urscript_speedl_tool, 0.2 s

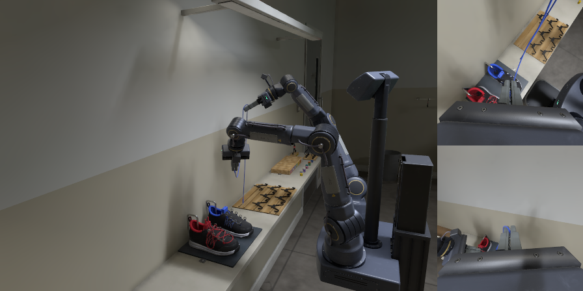R 124 153 1402, -87 48 11, 13 1 99, 2. L 52 385 1229, -4 86 51, 100 2 5, 2. Base. Camera 719, -1 23 97, 100 4 0

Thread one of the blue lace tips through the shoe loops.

speedl(in_tool([-0.041, 0.055, -0.113, -0.20, -0.11, 0.13]), a=5) # right
rq_move(255) # right
speedl(in_tool([0.135, 0.055, -0.040, 0.37, 0.27, -0.44]), a=5) # left
rq_move(255) # left
set_base([0.000, 0.000, 0.00])
